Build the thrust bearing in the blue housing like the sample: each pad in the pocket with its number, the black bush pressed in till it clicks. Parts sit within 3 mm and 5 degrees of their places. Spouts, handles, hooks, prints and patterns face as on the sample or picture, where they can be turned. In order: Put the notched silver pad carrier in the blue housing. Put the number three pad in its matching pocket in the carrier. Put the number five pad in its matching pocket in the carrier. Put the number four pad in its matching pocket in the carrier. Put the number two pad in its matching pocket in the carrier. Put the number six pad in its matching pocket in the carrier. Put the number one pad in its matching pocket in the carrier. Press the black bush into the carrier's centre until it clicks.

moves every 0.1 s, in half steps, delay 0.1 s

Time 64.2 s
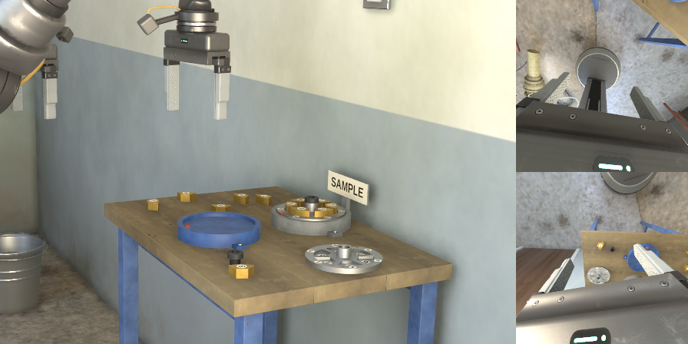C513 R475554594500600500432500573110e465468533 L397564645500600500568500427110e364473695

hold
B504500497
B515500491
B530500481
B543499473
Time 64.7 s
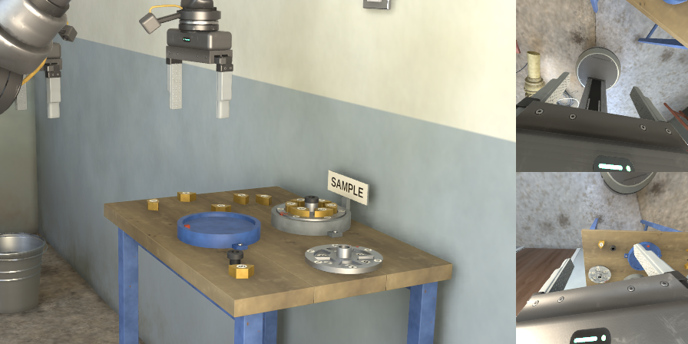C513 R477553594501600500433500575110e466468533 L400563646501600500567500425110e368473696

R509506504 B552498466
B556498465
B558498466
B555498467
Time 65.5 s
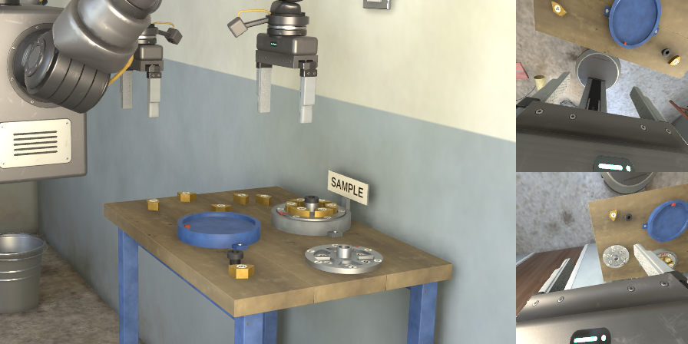C513 R511555596500600500448500585110e488468537 L445564661499600500552500415110e421473716

R490494498
hold
hold
hold
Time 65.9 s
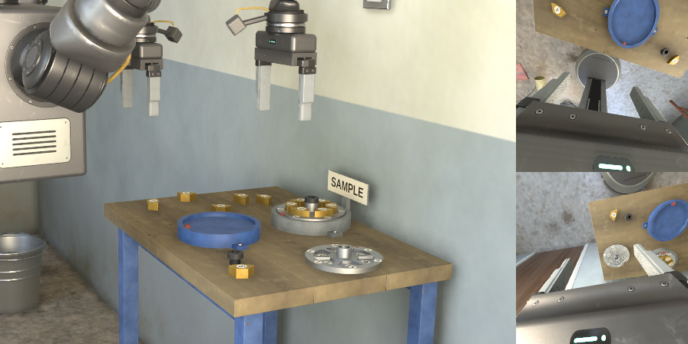C513 R510554595500600500448500586110e489468537 L444564661500600500552500414110e423473716

hold
hold
hold
hold
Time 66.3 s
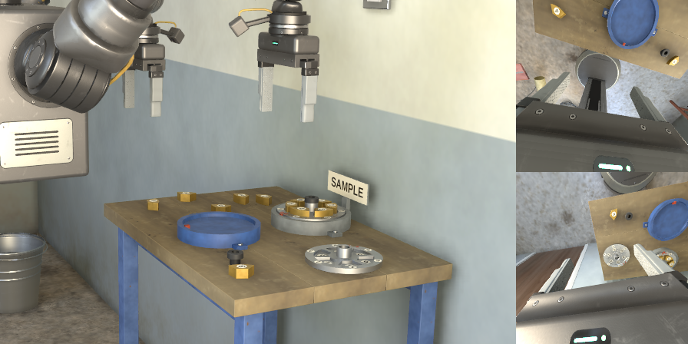C513 R511554595500600500448500586110e489468537 L445564661500600500552500414110e423473716

R502500498
R508498492502502500500
R510496484504502499500
R511492476505502497500e488504471
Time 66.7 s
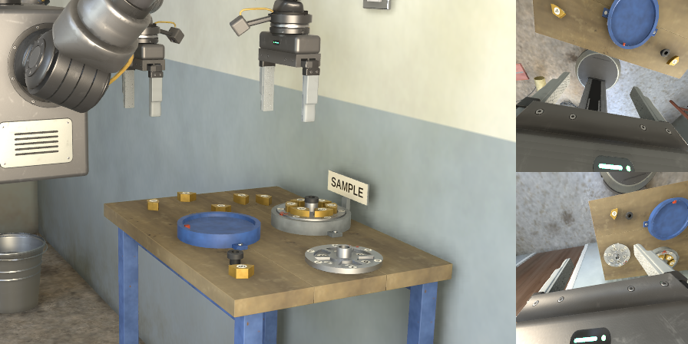C513 R512554594500600501449499586110e489469536 L445564661500600500552500414110e423473716

R517492469507504497500e483504466
R521492462509504498500e481508457
R522492456511504498500e479516446
R523494450511504498500e478522440
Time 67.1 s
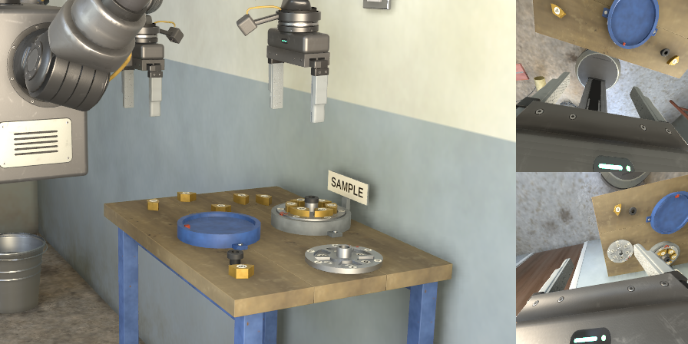C513 R515552587502600507451495587110e485470528 L445564661500600500552500414110e423473716

R525498442513504499500e475528435
R523502440516504499500e475536429
R519508439518502500500e473544427
R518518438518500500500e475554427
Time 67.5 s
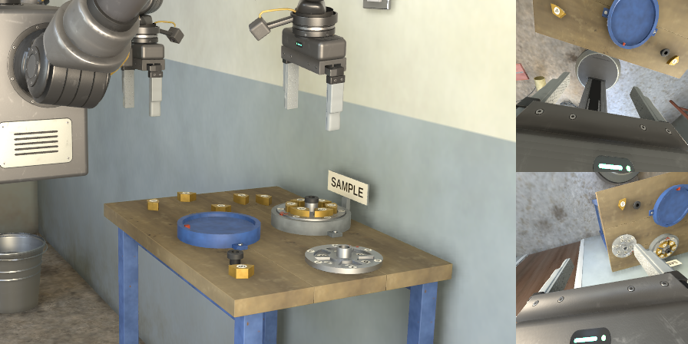C513 R520552575502598518453485587110e480476514 L445564661500600500552500414110e423473716

R515528442520498500500e477564429
R513536450522496501500e482574433
R509546459522492501500e487584438
R504554470524488501500e493590447
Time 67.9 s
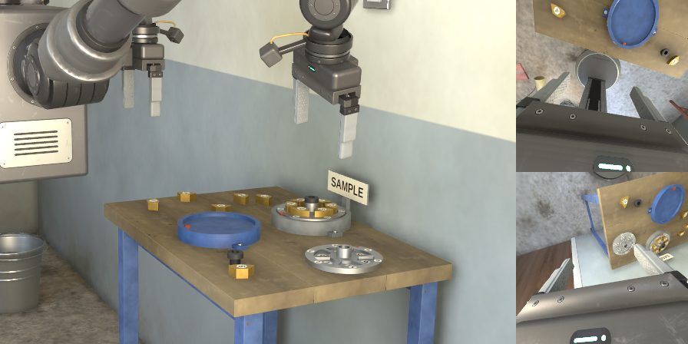C513 R523559563501594534451471582110e476490499 L445564661500600500552500414110e423473716

R503562486524484501500
R502570502527480500500e509604467
R500574520527476500500e519608480
R497574540525472499500e533610497
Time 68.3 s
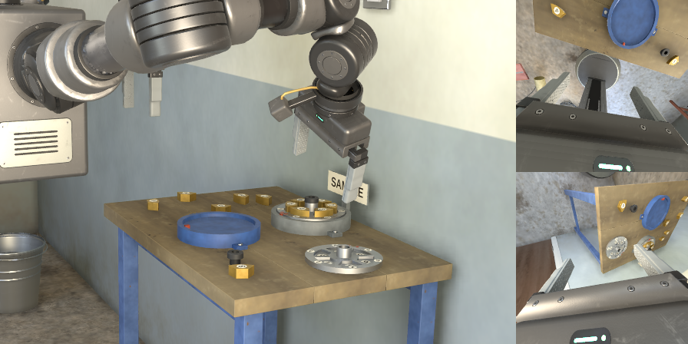C513 R524573561495586552441456568110e476511489 L445564661500600500552500414110e423473716

R494572558525466497500e543606511
R492568576526462495500e550600525
R489562588522458493500e559588539
R485556597521454490500e564578555
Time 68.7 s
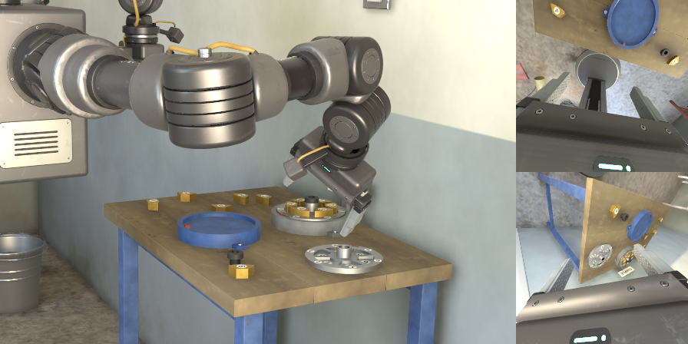C513 R523588574482575564426447541110e484534491 L445564661500600500552500414110e423473716

R483544607519450486500e573562569
R480536608516448485500e571542579
R479528608514446483500e571524587
R478520602511446480500e570508593
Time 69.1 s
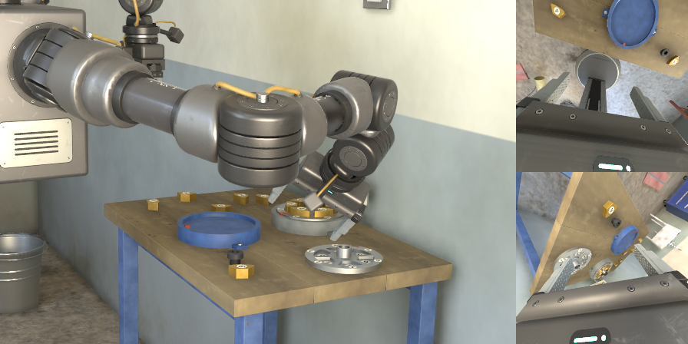C513 R519597597464569563412452503110e499547505 L445564661500600500552500414110e423473716

R478514593507446477500e567496598
R482510584504448474500e560480599
R488508573500450473500e552468599
R501506560496456472500e547456596
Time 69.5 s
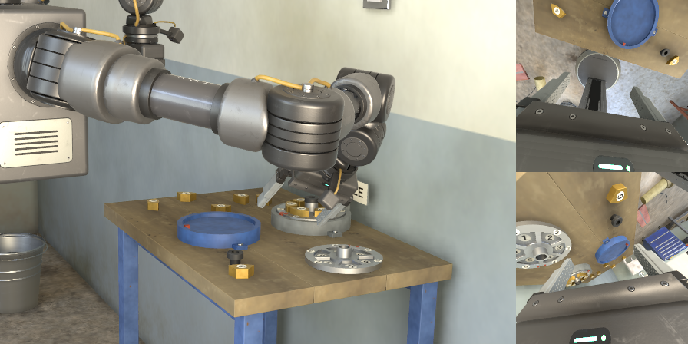C513 R515600616454573550412468466110e513547526 L445564661500600500552500414110e423473716

R514506548490464471500e536444590
R525504536484472470500e529434584
R533498526482476469500e520432578
R541492517482480469500e511434572
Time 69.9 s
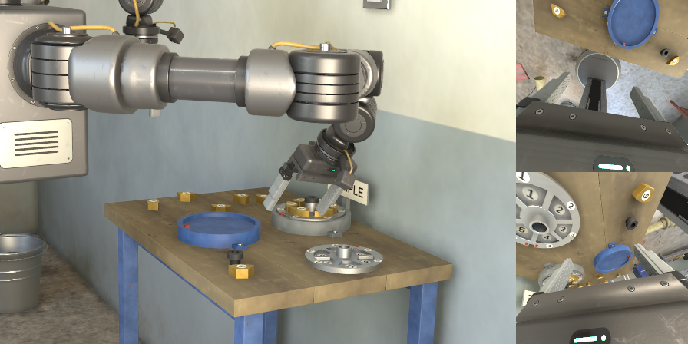C513 R519601626460586532418482445110e521535545 L445564661500600500552500414110e423473716

R547488510483482468500e504432566
R548484504482484469500e499432559
R547480500482486471500e495438550
R548474498484488472500e492442547
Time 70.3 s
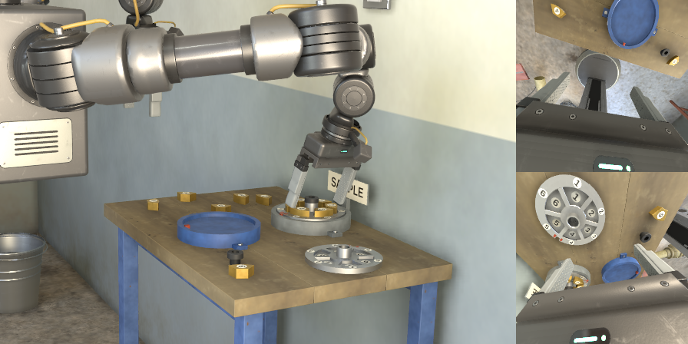C513 R528598627477596515423492437110e522521559 L445564661500600500552500414110e423473716

R544474497485490476500e490448539
R540474496488492479500e489452532
R534476495490494481500e491464525
R526478495491494486500e491472521
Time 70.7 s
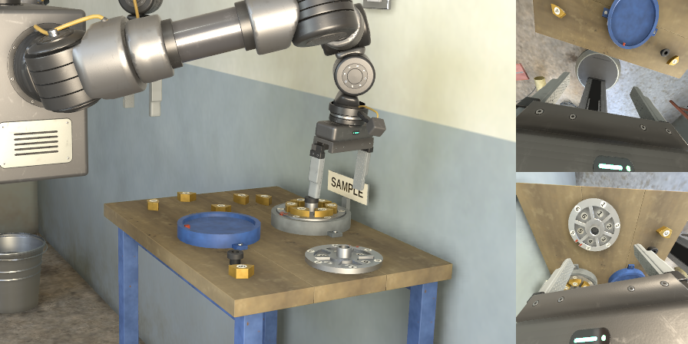C513 R538593627493600504427498432110e520510568 L445564661500600500552500414110e423473716

R519484496494496490500e493478515
R513490497495498493500
hold
hold
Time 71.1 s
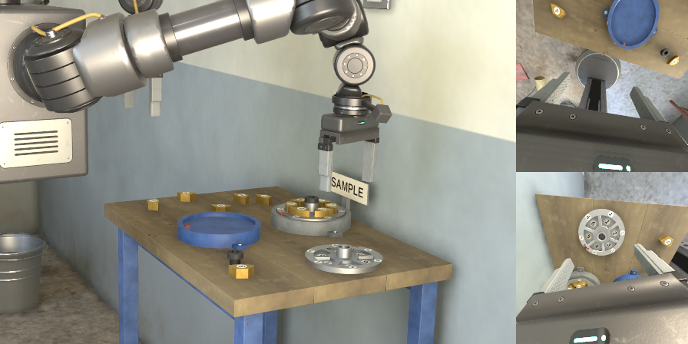C513 R541590626500600500429500430110e519505571 L445564661500600500552500414110e423473716

hold
R500556500500500500460e507524504
R500606500500500500460e515552507
R498614500500500502460
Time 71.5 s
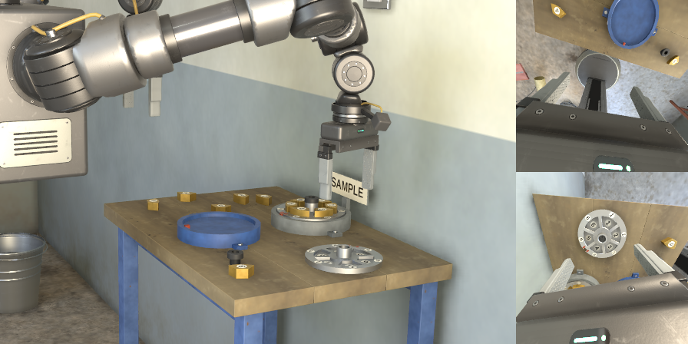C513 R541597626500600500429500430103e519506572 L444564661500600500552500414110e423473716

R500588500502500500460
R500558500502500500462
R498536500
R498528502
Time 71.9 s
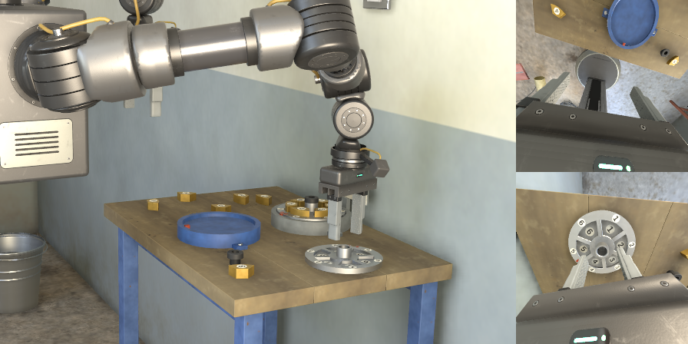C513 R542614626499600500429500430046e522518574 L445564661500600500552500414110e423473716

R500530500
R500530500
R500524500
R500518500
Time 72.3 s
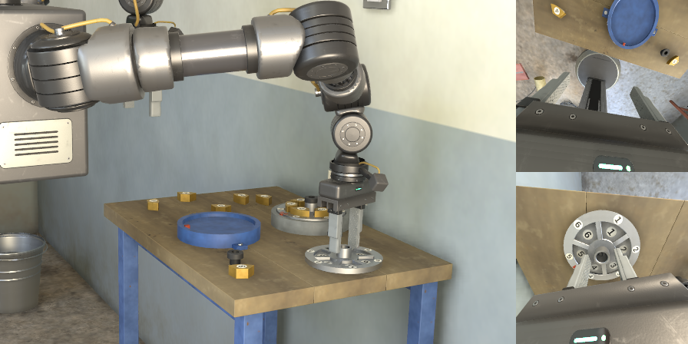C513 R541620626499600500429500430044e523522575 L445564661500600500552500414110e423473716

R498510500500500498478
R498504500
hold
hold
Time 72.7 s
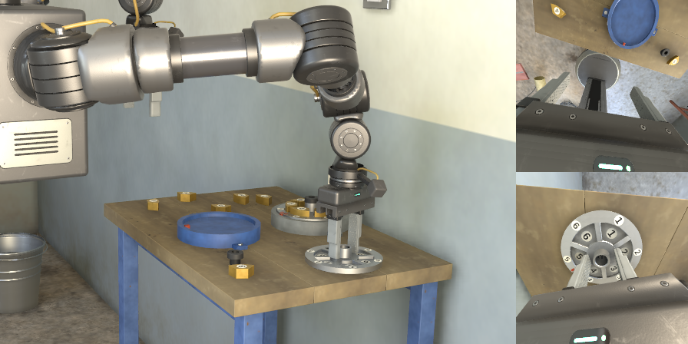C513 R541622626500600500429500430044e523524575 L445564661500600500552500414110e423473716

hold
hold
hold
hold
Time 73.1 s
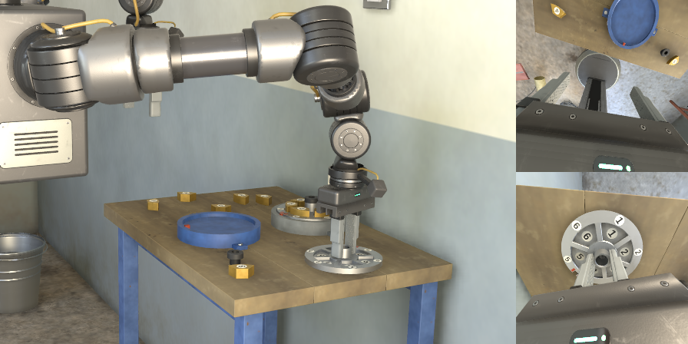C513 R541622626500600500429500430027e523524575 L445564661500600500552500414110e423473716

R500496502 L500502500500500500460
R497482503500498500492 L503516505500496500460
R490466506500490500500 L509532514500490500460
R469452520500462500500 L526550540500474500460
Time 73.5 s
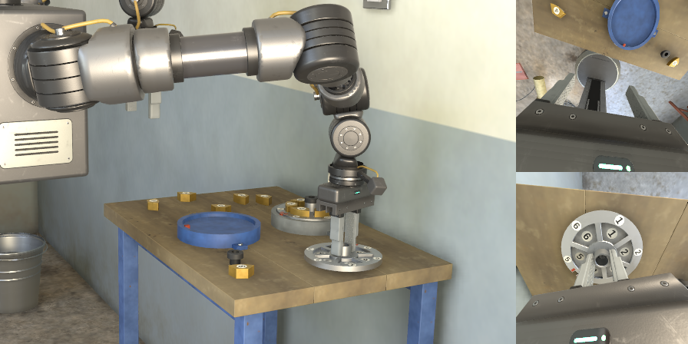C513 R541620626500600501430500429027e523524575 L445566661500600500554500416086e424474717

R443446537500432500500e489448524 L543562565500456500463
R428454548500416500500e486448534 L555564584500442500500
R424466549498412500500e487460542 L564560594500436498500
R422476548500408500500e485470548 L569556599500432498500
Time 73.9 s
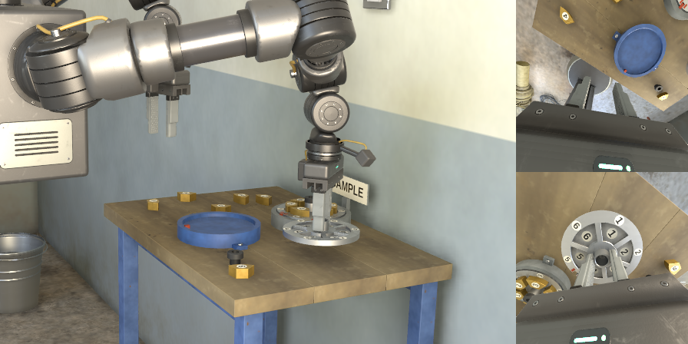C513 R529611634500600500472500404027e521514578 L455579676499600500579500438042e428484724

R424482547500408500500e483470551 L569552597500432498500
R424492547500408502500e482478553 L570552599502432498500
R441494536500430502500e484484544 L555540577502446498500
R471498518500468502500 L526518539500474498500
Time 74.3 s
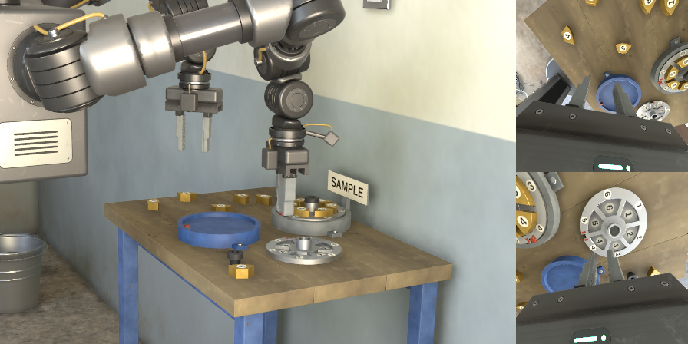C513 R513608644500600500538500407019e517508589 L469590696499600500598501482042e428496734

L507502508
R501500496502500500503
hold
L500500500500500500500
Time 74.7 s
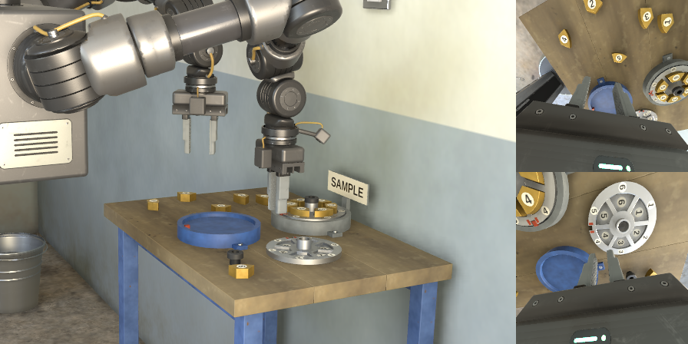C513 R511608645500600500545500411019e516507592 L471591698500600500599500488042e428499736

hold
R505500497500500500521
R515504489
R531512478
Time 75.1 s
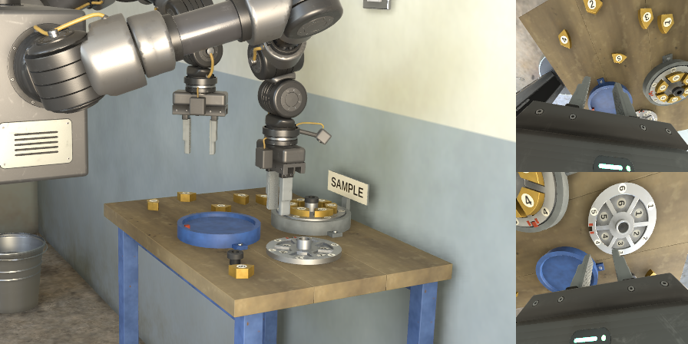C513 R512608645500600500545500411043e516507591 L471591699500600500599500488042e428499736

R550524468
R556532467
R544530475
R523520487
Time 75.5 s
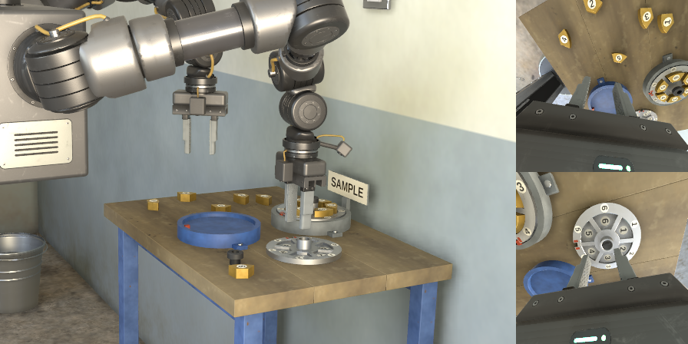C513 R522613638499600500545500411043e519511586 L471591698500600500599500488042e428499736

R510510494
hold
hold
hold
R498512500
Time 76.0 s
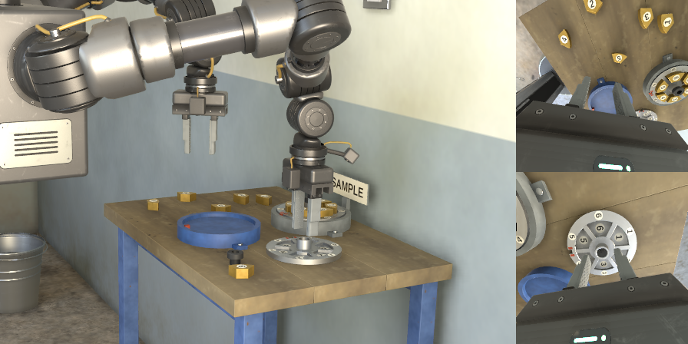C513 R524615637500600500545500411043e520513585 L471591698500600500599500488042e428499736

R498526502498500498500
R498530502
R500526500
R500518500
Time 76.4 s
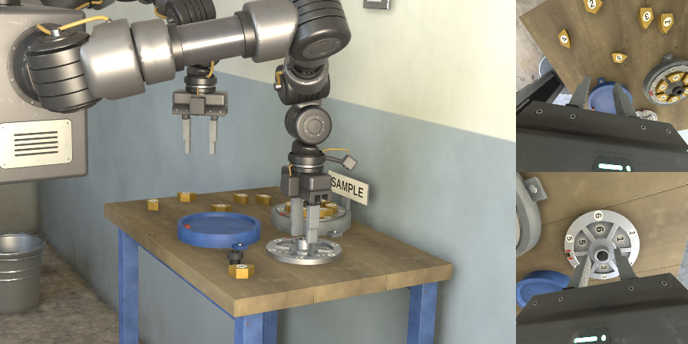C513 R524619637501600499545499411043e520516586 L471591698500600500599500488042e428499736

R500510500500500500475
R498504500
hold
hold
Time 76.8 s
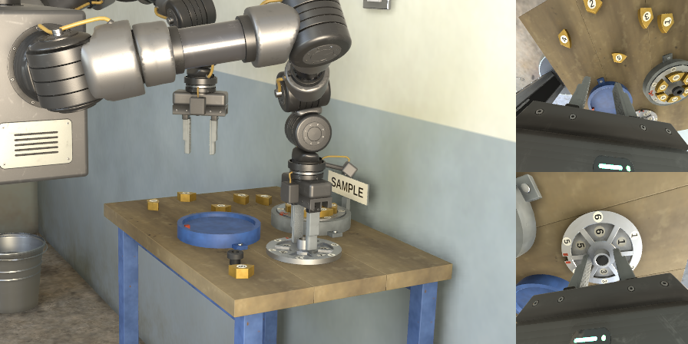C513 R524622637501600499545499411034e520518587 L471591698500600500599500488042e428499736

hold
hold
R500496500 L500502502
R498482502500498500500 L505514507500494500500
R492464507500490500500 L514528519500486500500
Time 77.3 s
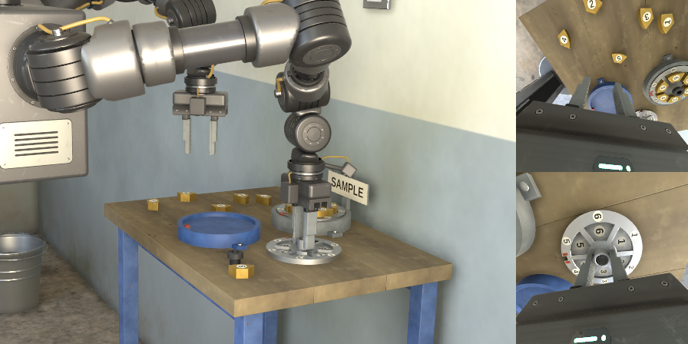C513 R524622637501600499545499411027e520518587 L471592699500600500599500489042e428499736

R471448520500464500500 L531542544500470500500
R448438534500436500500 L548552570500452500500
R431448542500418500500 L560556589500438500500
R424466547500412502500 L565556596500434498500
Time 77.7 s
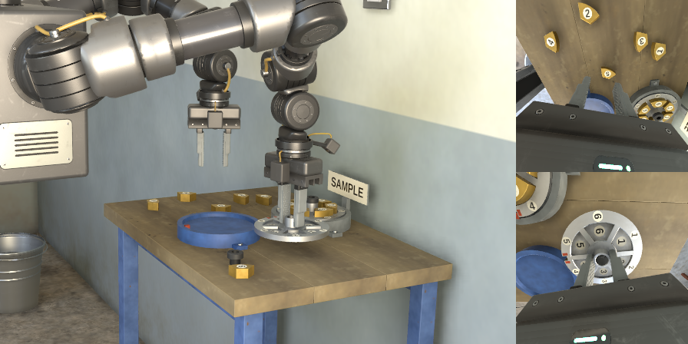C513 R516611642501600500572499431027e518510589 L480601709499600500599501516042e430506738

R424480547500412502500 L564558590500436498500
R425486545500410500500 L558560580502442498500
R425492545500410500500e466476564 L539552554502462498500
R424496547500408502500 L520540531500480498500
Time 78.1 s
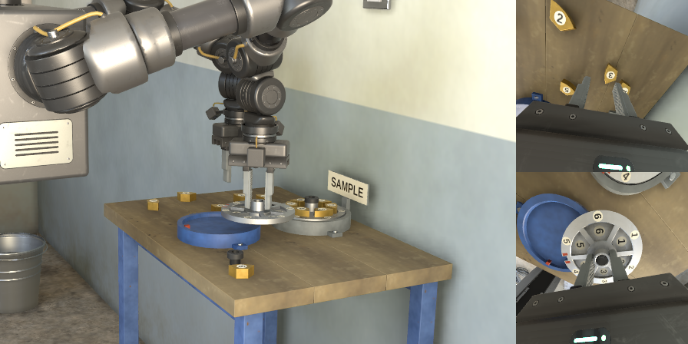C513 R500608652501600500600499490027e513505600 L492614728500600500583501556042e435519737

R427504543500414502500 L506520511500492498500
R432512540500420500500
R451520528500442500500
R472522516500466500500
